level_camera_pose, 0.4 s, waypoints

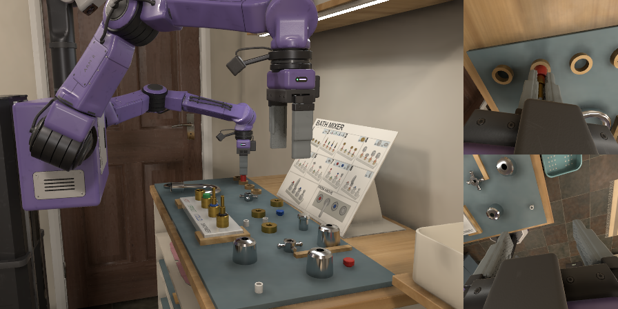R 93 106 675, 0 100 0, 23 0 -97, 94. L 41 332 1519, -1 100 -1, -5 -1 -100, 13. Base. Camera 395, 0 17 98, 100 1 0
R523526419500600500523500403094 L510583630499600499495499400013 B500500500

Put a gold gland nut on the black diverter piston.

R524537438500600500536500407062 L508563625500600500494500400000
